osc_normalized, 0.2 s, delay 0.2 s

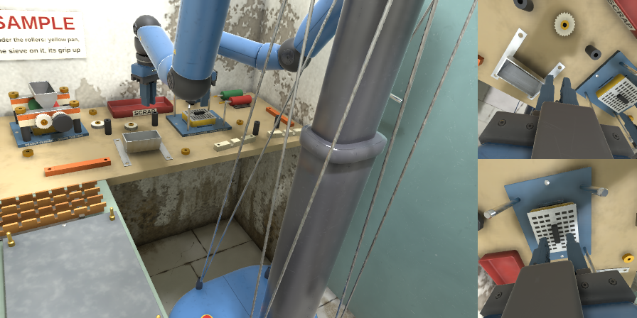R 524 1 93, 1 1 -100, -100 -1 -1, 30. L 491 209 128, 0 0 -100, 46 -89 0, 15. Base. Camera -526 539 572, 70 -49 -51, -51 -85 12

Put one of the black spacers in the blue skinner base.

[-0.125, -0.147, 0.099, -0.002, 0.007, -0.013, 0.06, 0.000, 0.000, 0.000, 0.000, 0.000, 0.000, 0.68, 0.000, 0.000, 0.000]
